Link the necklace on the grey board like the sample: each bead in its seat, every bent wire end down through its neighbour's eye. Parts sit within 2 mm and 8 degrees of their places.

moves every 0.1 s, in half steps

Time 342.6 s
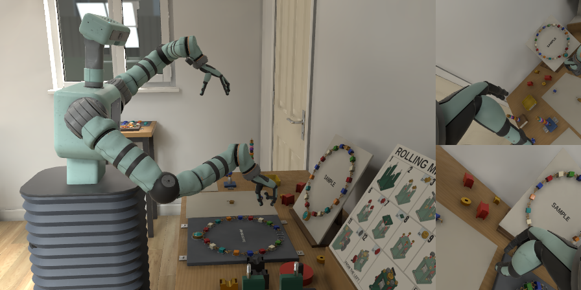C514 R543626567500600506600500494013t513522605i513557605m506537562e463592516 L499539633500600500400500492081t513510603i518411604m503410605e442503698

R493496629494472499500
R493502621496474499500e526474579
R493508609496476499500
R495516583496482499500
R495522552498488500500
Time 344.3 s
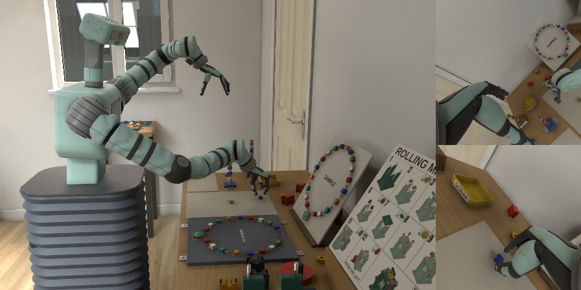C514 R541631601500600500598500520013t513522605i513557605m506537562e469587540 L499539633500600500400500492081t513510603i518411604m503410605e442503698

R500514498
R500512500
R498506500
R498502498
hold
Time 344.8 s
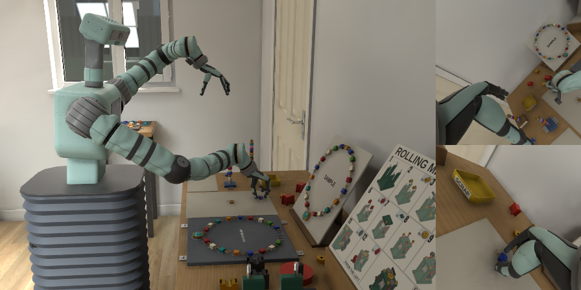C514 R542634601500600500598500520013t513522605i513557605m506537562e468587540 L499539633500600500400500492081t513510603i518411604m503410605e442503698

hold
Rt500504500i500497500
Rt500506500i500495500
Ri500495500
Rt500504499i500497499
R496494499t500511497i501490497m500500499
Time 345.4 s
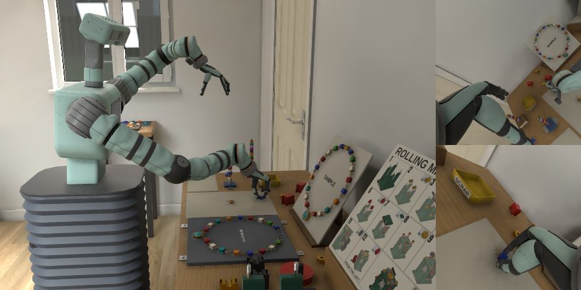C514 R542634601500600500598500520005t513527605i513553605m506537562e469587540 L499539633500600500400500492081t513510603i518411604m503410605e442503698

R496480499t500501500i500499500m500500501
R499464496t500502500i500498500
R501458476500502502500t501507498i501493498m500500499
R502460453501506504500t501510497i502490497m500500497
R504474423503510507500t501507498i501493498
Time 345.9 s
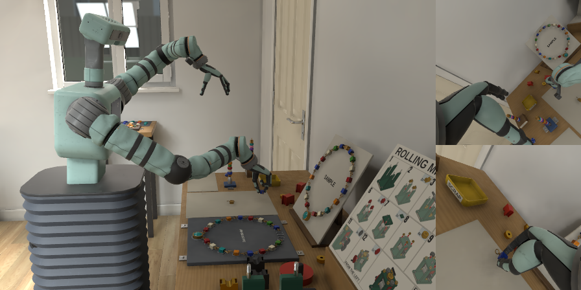C514 R542626596499600501598501518003t513529604i513551605m506537561e469587536 L499539633500600500400500492081t513510603i518411604m503410605e442503698

R507488399505514507500t500506498i500494498m500500497e496506432
R508496383505518507500t500505499i500496499m500500497e493506425
R510498375506518509500t500504499
R508498373506518509500t500503499i500497499m500500498
R508498373504518509500m500500499
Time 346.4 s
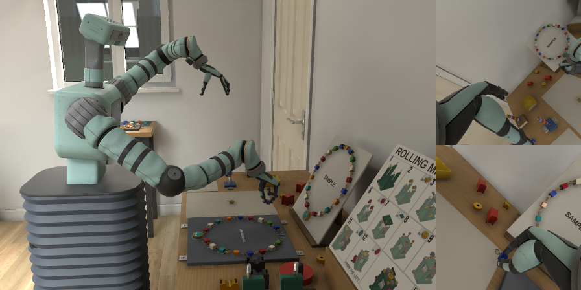C514 R545625565492599507600508502003t513528604i513551605m506537557e466589516 L499539633500600500400500492081t513510603i518411604m503410605e442503698

R508498373504518509500t500502499i500498499m500500501
R508498373506518509500i500498500
R508496375507518508500t501505499i501496499
R510498377507518508500t501508498i501493498m500500499
R509500389507516506500t501507498m500500498
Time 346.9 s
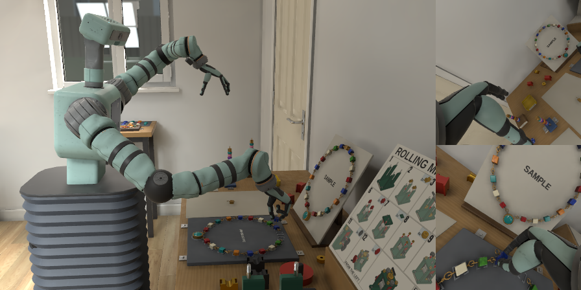C514 R547625530485598515598517486003t513529604i513551605m506537558e461586500 L499539633500600500400500492081t513510603i518411604m503410605e442503698

R505502409505512505500t501505499i501494499
R502506441502508502500i501495499
R500510469500506502500t500504499
R499512487t500503499i500497499
R498510498t500502499i500498499m499500501
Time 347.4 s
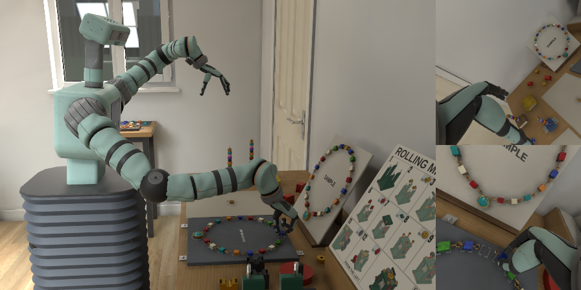C514 R548629515484597519596520480003t513528604i513551605m506537556e460584496 L499539633500600500400500492081t513510603i518411604m503410605e442503698

Rm499500502
Rt500502500m500500503
Rt500503499i500497499
Rt501506499i501494499m500499500
Ri501495499m500500498
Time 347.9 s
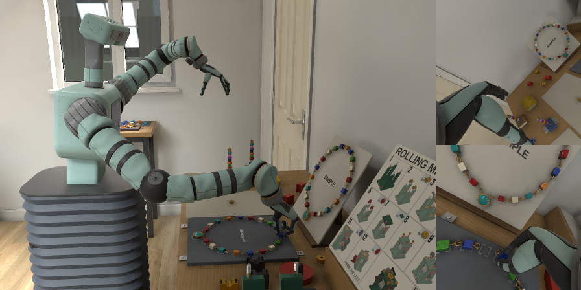C514 R548629515484597519596520480003t513528604i513551605m506537559e460585496 L499539633500600500400500492081t513510603i518411604m503410605e442503698

Rt500505499
R497496504t500504499i500496499
Rt500503499i500497499
Rt500502499i500498499m500500501
R498496502m500500502
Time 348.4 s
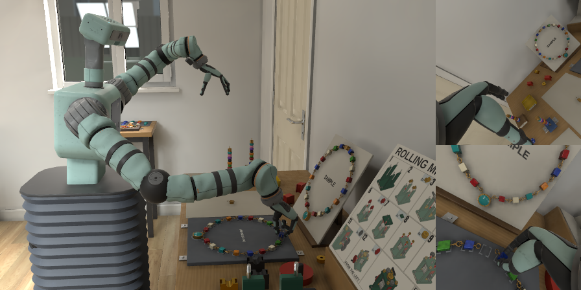C514 R548629515484597519596520480004t513528605i513552605m506537557e460585496 L499539633500600500400500492081t513510603i518411604m503410605e442503698

Rt500502500i500499500
Rt500503499i500497499m500500502
R498498502500498498500t500506499i501494499m499500500
R498500502500494498500t500504499i501495499m500500499
R496502499502494498500i501496499
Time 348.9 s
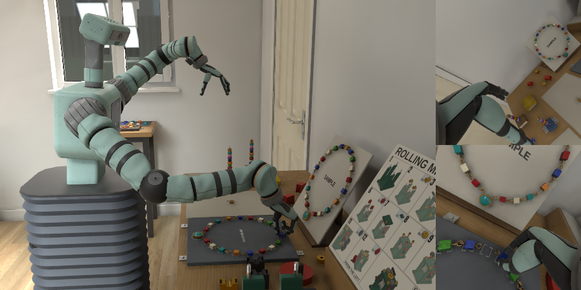C514 R548630516484597519596519482003t513528605i513551605m505537558e460585496 L499539633500600500400500492081t513510603i518411604m503410605e442503698

R496506499t500502499i500497499
R496504499i500498499
R496500497t500502500m500500501
R496498497489500502500t500502500i500499500m500500502
R499498504474498505500t500504499i500497499
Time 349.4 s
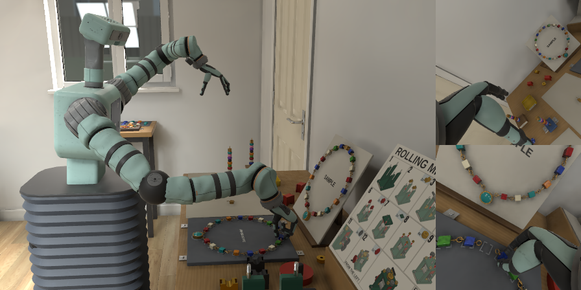C514 R548631515483597516596519482004t513528605i513552605m506537559e460585496 L499539633500600500400500492081t513510603i518411604m503410605e442503698

R501498506474498505500m499500500
R504498503486498499500t500503499m500500499
R500498502493500486500t500502500i500498500
R493500503492500468500t500504499i500497499
R489500502492500468500t501506498
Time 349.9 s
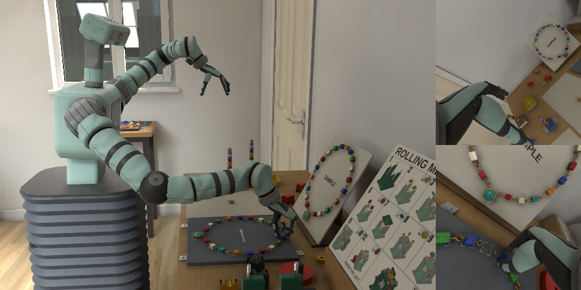C514 R549632516493600502598507481005t513527605i513550605m506537559e458587496 L499539633500600500400500492081t513510603i518411604m503410605e442503698

R494498501497500483500t500505499i500499500
Rt500503499
Rt500505499i500496499
Rt500505499i500497499m500500499
Rt500502500i500499500
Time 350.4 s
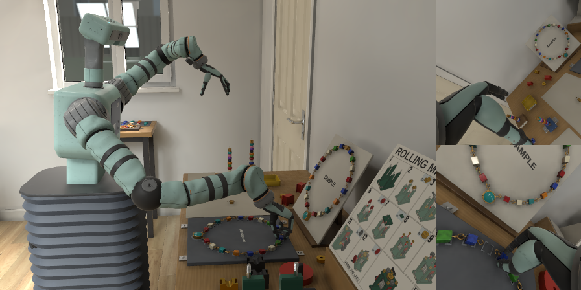C514 R548632516500600500598500481004t513527605i513550605m506537558e455589494 L499539633500600500400500492081t513510603i518411604m503410605e442504698

Rt500501500i500501500m500500501
Rt500499500i500502500m500500501
Rt500499500i500502500
Rt500498499i499503500
Rt500497499i499504500
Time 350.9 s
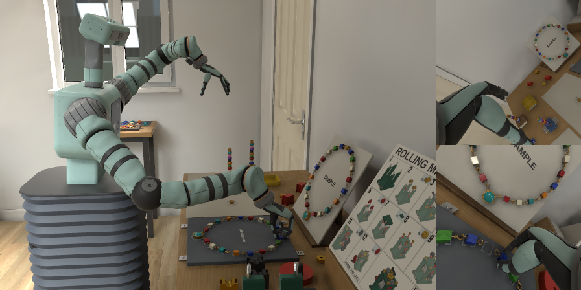C514 R548632516500600500598500481007t513525605i513553605m506537559e455589494 L499539633500600500400500492081t513510603i518411604m503410605e442504698

Rt500496499
Rt500496500i500502500
Rt500498500i500501500m500500502
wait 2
Rm499500502
hold
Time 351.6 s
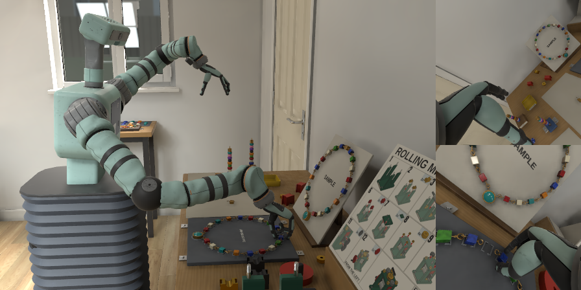C514 R548632516500600500598500481012t513522604i513556605m505537561e455589494 L499539633500600500400500492081t513510603i518411604m503410605e442503698

hold
R496482501i500501500m500500501
R495468503500498500500
R488468518500488500500
R480474537500476500500e498490489
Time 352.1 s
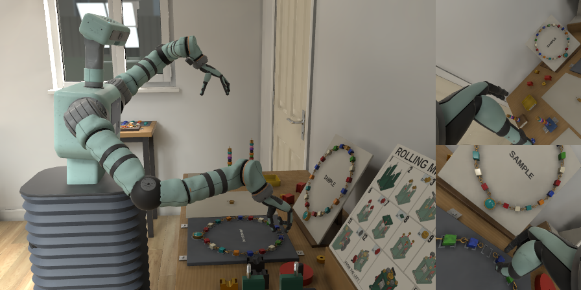C514 R547627518500600500599500487013t513521604i513557605m505537562e455588493 L499539633500600500400500492081t513510603i518411604m503410605e442503698

R471484561500462500500
R460492582500450500500
R453496596500442500500
R450496604500436500500
R449498606502434502500
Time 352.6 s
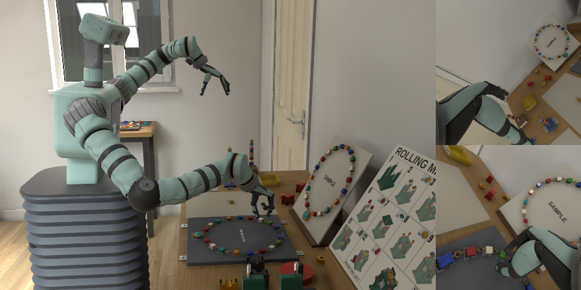C514 R536626543501600500593500538013t513521604i513557605m505537562e453589491 L499539633500600500400500492081t513510603i518411604m503410605e442503698

R449498606502434502500
R449498606502434500500
R449496606502434500500
R449496606500434500500
R449498606500434500500
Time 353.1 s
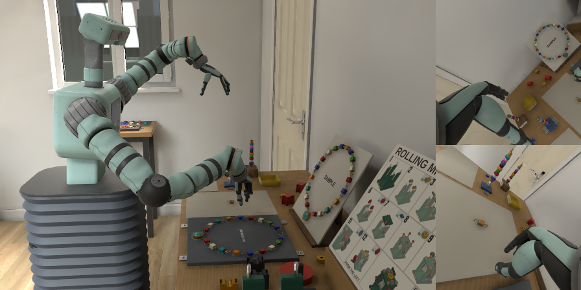C514 R522626571501600499553500585013t513521604i513557605m505537562e458589499 L499539633500600500400500492081t513510603i518411604m503410605e442503698

R452504600502438502500
R457510589502444502500
R465518568502458500500
R476522544500474500500
R488514520500486500500
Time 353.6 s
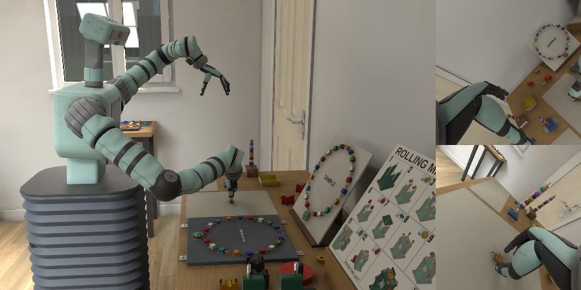C514 R514631590500600500516500599013t513521604i513557605m505537562e464590512 L499539633500600500400500492081t513510603i518411604m503410605e442503698

R495500505
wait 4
R498498498
hold
R498498498
hold
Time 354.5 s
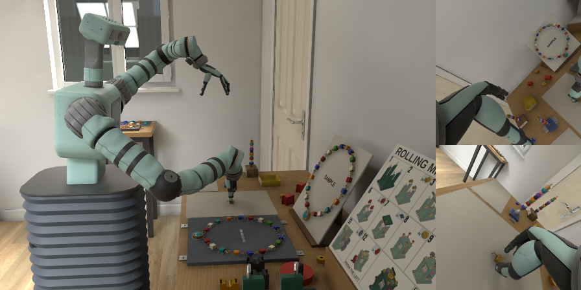C514 R513631590500600500515500599013t513521604i513557605m505537562e464591513 L499539633500600500400500492081t513510603i518411604m503410605e442503698

hold
R500506500
R500514502
R498512502
R498508500
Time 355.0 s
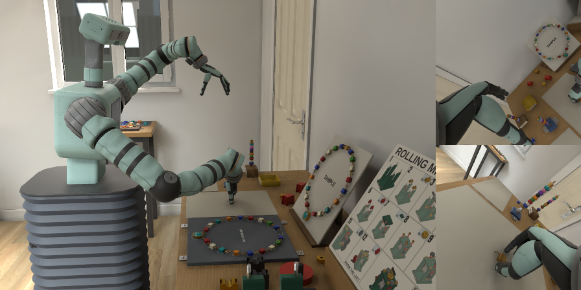C514 R514634591500600500515500599013t513521604i513557605m505537562e463592514 L499539633500600500400500492081t513510603i518411604m503410605e442503698

hold
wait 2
Rt500504500i500495500
hold
Rt500504500i500495500
Rt500503500i500497500
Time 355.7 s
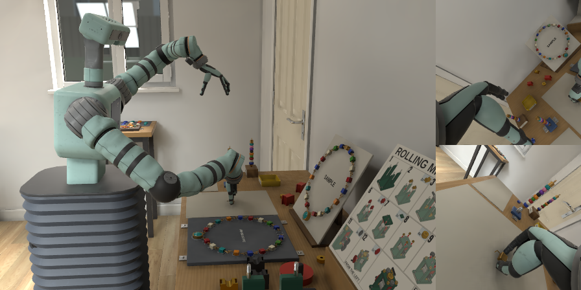C514 R514634591500600500515500599007t513525604i513553605m505537562e463592514 L499539633500600500400500492081t513510603i518411604m503410605e442503698

Rt501506499i501493498m500500499
Rt500500501i500499500m501500500
Rt500502499i500497499m500500499
Rt500508497i501492497m500500498
R498488500t501512496i502488496m500500497
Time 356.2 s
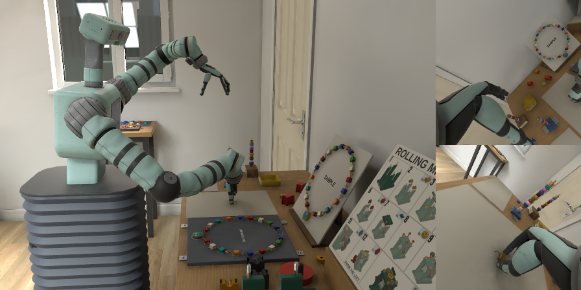C514 R514634590500600500515500599004t513527604i513550605m505537561e463592514 L499539633500600500400500492081t513510603i518411604m503410605e442503698

R498472500t501510497i502490497
R502460488500506500500t501512496i502488496m500500497e506492491
R512456470498518502500
R528466445497532505500i501489496m500500497
R544482419496546507500t501510497i501490497
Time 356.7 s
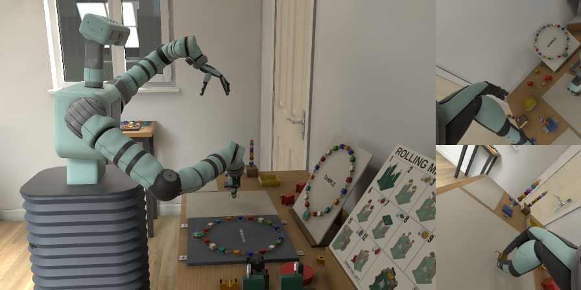C514 R517626584498600499528502596003t513528604i513549605m506537557e464589509 L499539633500600500400500492081t513510603i518411604m503410605e442503698

R552494401494558509500t501509497i501491497m500500497
R558498390494564511500t501509498
R561498384496568511500t501507498i501493497m500500498
R562498382498570512500t501506499i501494498m500501498
R562496382499568512500t501505499i501495499
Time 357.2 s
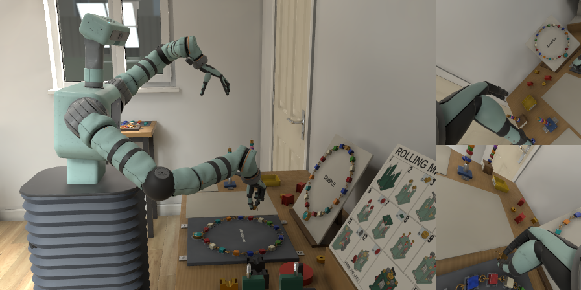C514 R533625554486599500578511562003t513527604i513549605m506537554e462583497 L499539633500600500400500492081t513510603i518411604m503410605e442503698

R562496382501568513500t501506498
R558498390502564511500t501505498
R549500404500556508500t501504499i501496499m500500501
R535504430501542504500t500502500i500497499m500499502
R521510457502524502500m500499503
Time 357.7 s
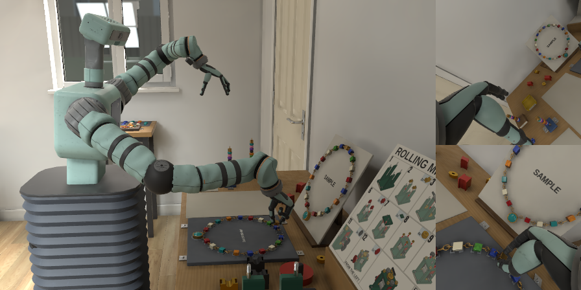C514 R547626526479597513597519513004t513527604i514550605m506538554e464578494 L499539633500600500400500492081t513510603i518411604m503410605e442503698

R508512481500512502500i500498499
R501512496t501502499i500499499m500500503
R498508502t501501500
Rm500500502
Rt500505499i501494499
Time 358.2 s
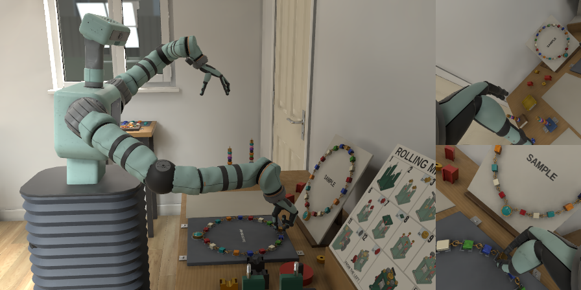C514 R549629524479597514598520508005t513526605i513551605m506537558e464578496 L499539633500600500400500492081t513510603i518411604m503410605e442503698

Rt500510497i501491498m500500499
Rm500500497
Rt500508498i501493498
Rt501505499i501495499m500500498
Rt501503499i501496499
